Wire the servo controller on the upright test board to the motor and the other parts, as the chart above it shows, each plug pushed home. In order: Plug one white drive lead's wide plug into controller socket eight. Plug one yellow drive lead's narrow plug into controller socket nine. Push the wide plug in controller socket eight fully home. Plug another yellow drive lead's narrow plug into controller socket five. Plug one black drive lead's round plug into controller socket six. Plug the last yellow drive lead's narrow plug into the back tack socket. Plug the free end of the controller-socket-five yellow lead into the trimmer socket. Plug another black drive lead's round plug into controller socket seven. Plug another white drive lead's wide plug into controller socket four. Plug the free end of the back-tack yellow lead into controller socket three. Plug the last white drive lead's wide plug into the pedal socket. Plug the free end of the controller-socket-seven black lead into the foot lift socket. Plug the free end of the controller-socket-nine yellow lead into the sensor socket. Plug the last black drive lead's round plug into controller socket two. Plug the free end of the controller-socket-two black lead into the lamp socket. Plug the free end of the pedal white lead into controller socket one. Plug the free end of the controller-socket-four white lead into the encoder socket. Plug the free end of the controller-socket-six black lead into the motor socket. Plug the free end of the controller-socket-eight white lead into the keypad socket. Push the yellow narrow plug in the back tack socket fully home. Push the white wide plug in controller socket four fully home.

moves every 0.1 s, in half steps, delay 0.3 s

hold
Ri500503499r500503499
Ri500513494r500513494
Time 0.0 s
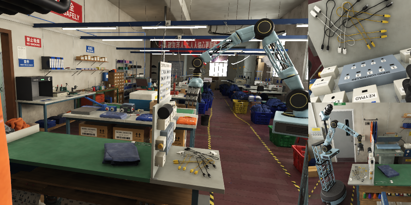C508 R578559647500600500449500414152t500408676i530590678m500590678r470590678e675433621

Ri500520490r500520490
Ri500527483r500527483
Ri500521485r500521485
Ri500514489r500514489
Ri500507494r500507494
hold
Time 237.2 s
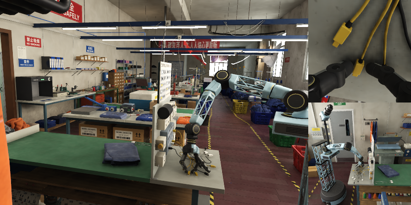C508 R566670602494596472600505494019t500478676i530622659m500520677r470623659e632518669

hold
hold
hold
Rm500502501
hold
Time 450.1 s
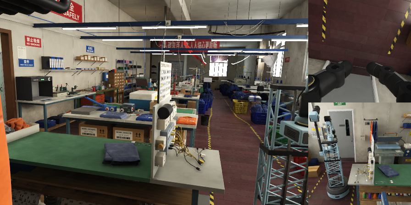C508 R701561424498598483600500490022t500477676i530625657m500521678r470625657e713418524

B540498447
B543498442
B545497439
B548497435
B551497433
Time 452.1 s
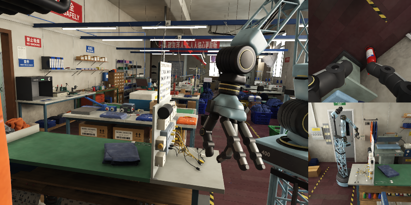C508 R538561410484599493540500408022t500477676i530625657m500521678r470625657e631418449

B553496430
B550496433
B547496437
B545497442
B542497447
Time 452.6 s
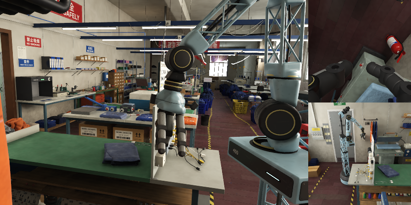C508 R501561434483599498514500401022t500477676i530625657m500521678r470625657e601418447

B538497451
B535498456
R502498499 B531498462
B527498466
B524499472
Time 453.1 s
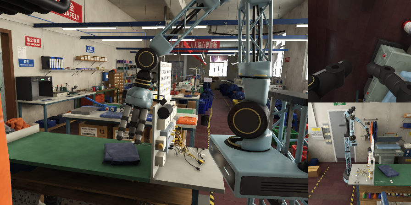C508 R478561459483599501493500400022t500477676i530625657m500521678r470625657e579418451

B520499479
B516499483
R501500497 B511499487
B507499491
hold
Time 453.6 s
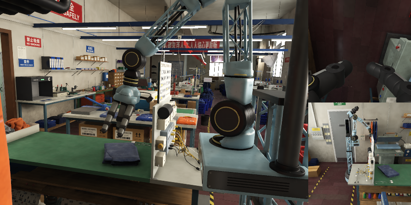C508 R468561473483599503483500402022t500477676i530625657m500521678r470625657e568418454

B504499498
B509499498
B516499499
B523499503
B530500506
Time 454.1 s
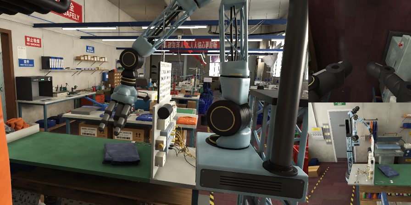C508 R466561476483598504480500402022t500477676i530625657m500521678r470625657e564418455

B537500509
B543500509
B549501509
B555501509
R500500500 B559501507
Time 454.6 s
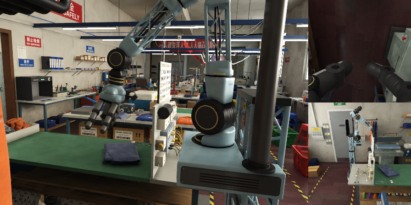C508 R451561481483598504479500402022t500477676i530625657m500521678r470625657e551418458

B563502506
B567502506
B570502503
B572502502
B573502501
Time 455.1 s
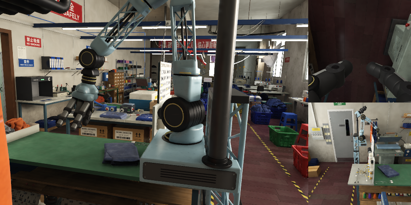C508 R416561487483598503480500402022t500477676i530625657m500521678r470625657e515418465

B573501499
B573501498
B573501499
B571501499
B568501498
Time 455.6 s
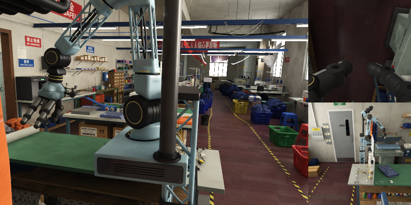C508 R378561493483598503481500402022t500477676i530625657m500521678r470625657e476418473

B565501498
B562501498
B557501498
B552501497
B547500497
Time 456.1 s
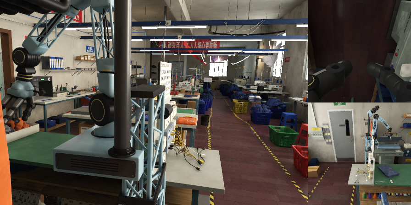C508 R342561500483598503481500402022t500477676i530625657m500521678r470625657e441418479

B541500498
B534500500
B528501500
B521500500
B513500498
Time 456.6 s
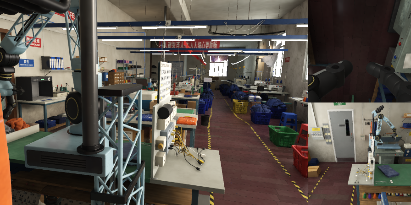C508 R319561505483599503481500402022t500477676i530625657m500521678r470625657e417418484

B506500500
B502500499
B501500495
B502500488
B503500481
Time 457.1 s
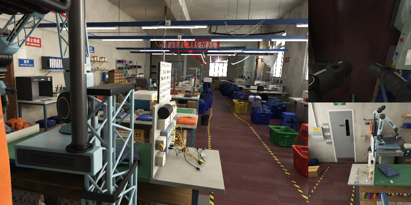C508 R313561506483599503480500402022t500477676i530625657m500521678r470625657e411418485

B504500475
R501500502 B505500468
B506500462
B507500456
B508500451
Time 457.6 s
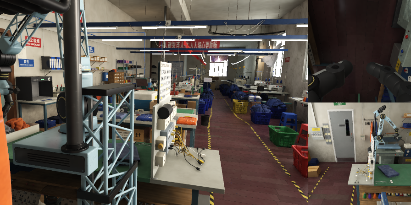C508 R313561516483598505473500404022t500477676i530625657m500521678r470625657e410418487

B508500446
B509500441
R501500502 B510500437
B511500433
B512500429
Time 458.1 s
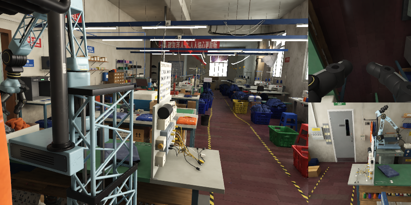C508 R318561539485598508455500411022t500477676i530625657m500521678r470625657e407418493

B512500425
B512499422
B513499420
B513499419
R501500502 B513499418
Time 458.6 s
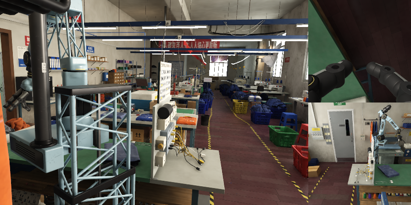C508 R331561570487598512433500425022t500477676i530625657m500521678r470625657e405418502

B513499417
B514499416
B514499416
B513499418
B513499419
